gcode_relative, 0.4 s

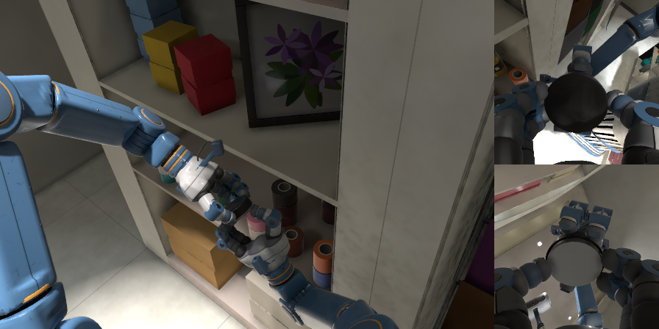R 409 258 41, -9 61 79, -54 63 -55, 48, tips 0 -37 108, 15 33 110, -15 33 110. L 405 279 69, 29 -72 -63, -73 -59 34, 58, tips 0 41 115, 16 -39 117, -15 -39 117. Camera 107 -182 647, 45 60 -66, 73 -67 -10

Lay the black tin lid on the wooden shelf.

T1 G91 G1 X0.0 Y0.0 Z0.0 A0.0 B0.0 C0.0 S29.9
T1 M100 (thumb) 0.0 14.9 -6.6
T1 M100 (index) 0.0 -8.6 -3.7
T1 M100 (middle) 0.0 -7.2 -4.0
T2 G91 G1 X0.0 Y0.0 Z0.0 A0.0 B0.0 C0.0 S42.7
